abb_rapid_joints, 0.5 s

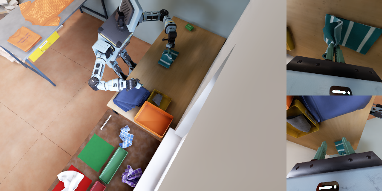R joints 112 72 -84 107 117 -71 -51, 469 -294 225, 8 56 -82, -99 14 0, 50. L joints 96 52 -72 104 88 -80 48, 515 218 150, 9 -30 -95, 4 95 -30, 7. Torso joints 437. Base. Camera 942 -899 1725, -23 32 -92, 85 53 -3
T_ROB_R: MoveAbsJ [111.6,72.3,-83.9,106.8,117.2,-71.5,-50.8], vmax, fine, tool0;
T_ROB_R: g_MoveTo 49.6;
T_ROB_L: MoveAbsJ [96.2,51.6,-71.7,103.5,88.4,-80.1,48.1], vmax, fine, tool0;
T_ROB_L: g_MoveTo 6.5;
Set_torso [437.3];
Set_base [0.0,0.0,0.0];

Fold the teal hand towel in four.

T_ROB_R: MoveAbsJ [111.5,72.2,-84.0,106.8,117.2,-71.5,-50.8], vmax, fine, tool0;
T_ROB_L: MoveAbsJ [88.1,58.8,-69.2,98.8,95.4,-71.4,33.0], vmax, fine, tool0;
T_ROB_L: g_MoveTo 4.9;
Set_base [0.0,0.2,0.0];
